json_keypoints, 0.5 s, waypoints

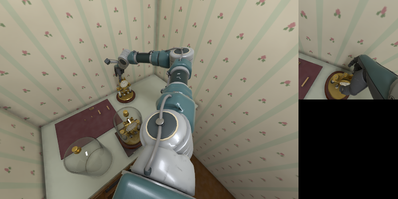R 488 -606 236, 14 16 -98, 74 -67 0, 44, tips 15 6 124, 15 87 126, 7 43 74, -10 40 67, -22 39 59. Base. Head -73 49. Camera 75 -82 701, 20 -63 -75, -95 -30 0
{"arm": {"points": [471.9, -625.1, 353.8, 464.7, -584.5, 236.6, 512.2, -627.4, 236.3], "thumb": [15.2, 6.2, 124.4], "index": [14.8, 87.2, 125.5], "middle": [6.5, 43.3, 74.1], "ring": [-10.3, 40.2, 66.6], "little": [-21.6, 38.6, 59.3]}, "base": [0.0, 0.0, 0.000], "head": [-1.266, 0.850]}

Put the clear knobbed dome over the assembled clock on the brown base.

{"arm": {"points": [472.0, -626.2, 354.4, 455.7, -577.1, 237.3, 521.5, -636.5, 236.9], "thumb": [15.1, -7.5, 124.0], "index": [20.5, 100.3, 125.7], "middle": [4.9, 70.1, 115.7], "ring": [-10.4, 40.3, 66.8], "little": [-21.4, 38.6, 59.3]}}
